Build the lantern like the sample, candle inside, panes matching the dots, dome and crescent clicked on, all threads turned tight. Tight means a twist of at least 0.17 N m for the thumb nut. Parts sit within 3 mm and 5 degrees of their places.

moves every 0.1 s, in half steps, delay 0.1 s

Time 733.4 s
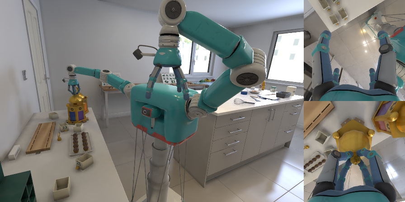C515 R332578577500600503579498562016t500487621i516500623m500517622r486500622e404537575 L512523365501600501429500570126t500573623i573500623m500427623r427500623e575502374

R502506500502498502500i456502453m501456453r539503465
R502504502502498500500i456502453m501456453r539503465
R500506500i456502453m501456453r539503465
R500508500t501530475i456502452m501456452r539503465
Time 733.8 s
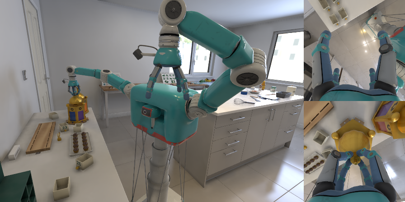C515 R332580576500600504578498563016t500487621i516500623m500517622r486500622e404537576 L512523365501600501429500570126t500573623i573500623m500427623r427500623e575502374

R502506500t501530475i456502452m501456452r539503465
R502504502i456502453m501456453r539503465
R500504502t501530475i456502452m501456452r539503465
R500506500i456502452m501456452r539503465
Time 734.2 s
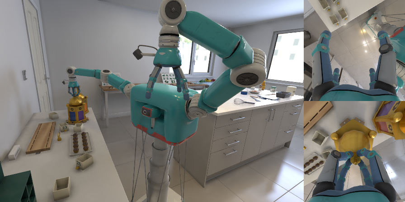C515 R332582576500600504578497563016t500487621i516500623m500517622r486500622e404537576 L512523365501600501429500570126t500573623i573500623m500427623r427500623e575502374

R502506500i456502452m501456452r539503465
R502506502i456502452m501456452r539503465
R500506502i456502452m501456452r539503465
R500506500i456502452m501456453r539503465
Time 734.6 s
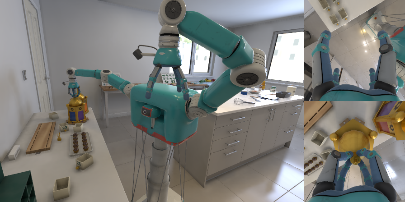C515 R332584576500600504578498562016t500487621i516500623m500517622r486500622e405537576 L512523365501600501429500570126t500573623i573500623m500427623r427500623e575502374

R500496500t501529476i456502453m501456454r539503466
Rt501529476i456502453m501456454r538503466
Rt501529476i456502452m501456453r539503466
Rt501529476i456502452m501456453r539503466
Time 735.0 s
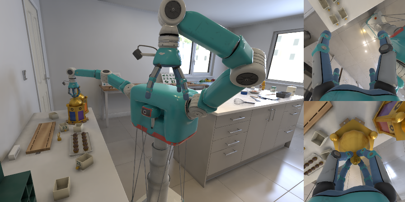C515 R332584576500600504578498563016t500487621i516500623m500517622r486500622e404537576 L512523365501600501429500570126t500573623i573500623m500427623r427500623e575502374

Rt501529476i456502452m501456452r539503466
Rt501529476i456502452m501456453r539503466
R502500502t501529476i456502452m501456453r539503466
R502504502t501529476i456502452m501456453r539503466
R500510500t501529476i456502452m501456453r538503466
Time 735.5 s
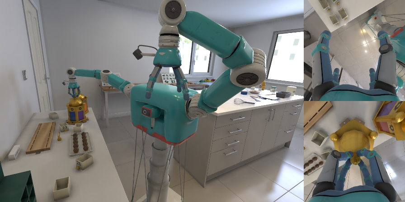C515 R332584577500600504578498563016t500487621i516500623m500517622r486500622e405537576 L512523365501600501429500570126t500573623i573500623m500427623r427500623e575502374

R500514500t501529476i456502452m502456452r538503466
R500518502t501529476i456503453m502456453r538503466
R500522502t501529476i457503454m502456453r538503466
R500526502t500530474i457500456m500457458r540500458
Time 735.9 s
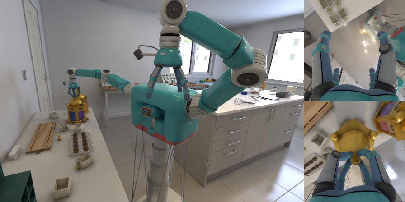C515 R332584577499600504578499562016t500487621i516500623m500517622r486500622e405537577 L512523365501600501429500570126t500573623i573500623m500427623r427500623e575502374

R498528502
R498530502
R498530502
R498530502
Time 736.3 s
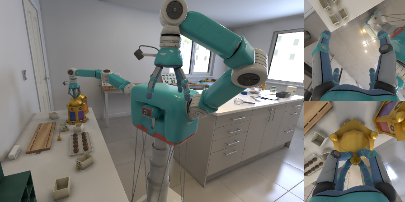C515 R332585577498600504578499562016t500487621i516500622m500517622r487500621e405537577 L513523365501600501429500570126t500573623i573500623m500427623r427500623e576502373

Rt500530475r540500460
R498526502
R500516500
R500508500
R500500500
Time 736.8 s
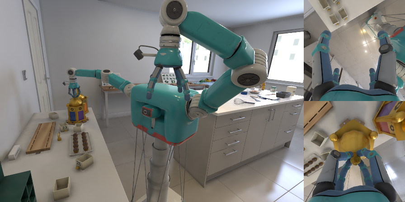C515 R332584576499600504578498562016t500488621i516500622m500517622r487500621e405537577 L512523365501600501429500570126t500573623i573500623m500427623r427500623e575502374

R500494500
R500492500
R500490500
hold
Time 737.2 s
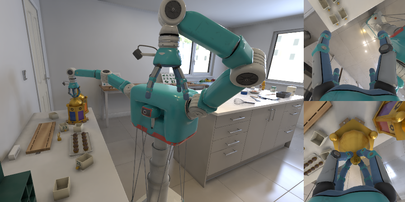C515 R332584577500600504578497563016t500488621i516500623m500517622r487500621e404537576 L512523365501600501429500570126t500573623i573500623m500427623r427500623e575502374

hold
Rt500517490i472500483m500472483r525500483
Rt500499500i499500500m500499500r501500500
R500488500t500499500i501500500m500501500r499500500
R500488500t500498499i502500499m500502499r498500499
R502482500t500497499i502500499m500502499r498500499
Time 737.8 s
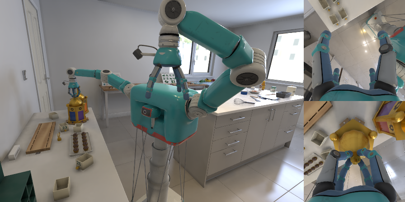C515 R332583576500600504578498563022t500485622i518500624m500520624r484500623e404537576 L512523365501600501429500570126t500573623i573500623m500427623r427500623e575502374

R502472500t500491500i508500499m500506499r491500499
R501452496500498500500t500482502i518500500m500516500r482500501
R504440485500496500500t500482502i517500500r482500501
R507452456500494500500i512500500r487500501
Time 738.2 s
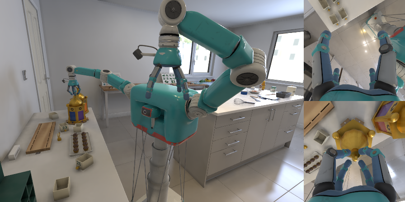C515 R332575575500600504577498563043t500473622i529500623m500529623r473500622e403536575 L512523365501600501429500570126t500573623i573500623m500427623r427500623e575502374

R509476428500492500500i505500500
R511508413498490500500
R512534411498488500500t500499500
R513548413498488498500
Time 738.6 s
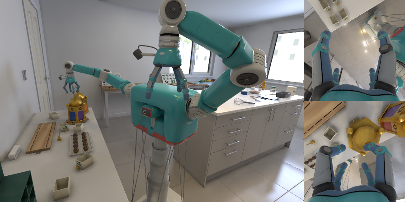C515 R334573559499600503573498569059t500464623i537500623m500537623r464500623e404536575 L512523365501600501429500570126t500573623i573500623m500427623r427500623e575502374

R511554413498488498500
R510556411498488500500
R511554413498488500500
R511554415498488500500
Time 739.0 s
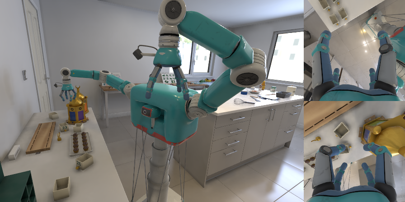C515 R337585540499600503566499575060t500464623i537500623m500537623r464500623e400540572 L512523365501600501429500570126t500573623i573500623m500427623r427500623e575502374

R511554415498488500500
R511554415498488500500
R511554413498488500500
R511554415498488500500
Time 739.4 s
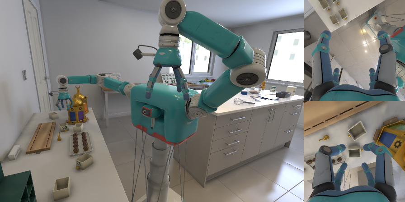C515 R339598520499600501559499581060t500464623i537500623m500537623r464500623e395548565 L512523365501600501429500570126t500573623i573500623m500427623r427500623e575502374

R511554415498488500500
R511554415498488500500
R509554418498488498500
R509550428498490500500e482530450
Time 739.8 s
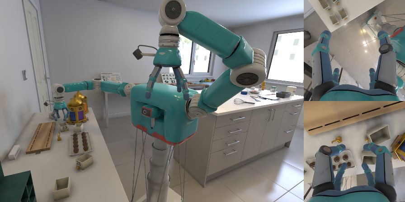C515 R342610501499600500551500586060t500464623i537500623m500537623r464500623e390557554 L512523365501600501429500570126t500573623i573500623m500427623r427500623e575502374

R507542444500492500500
R505532467500496500500
R503522483
R501510494
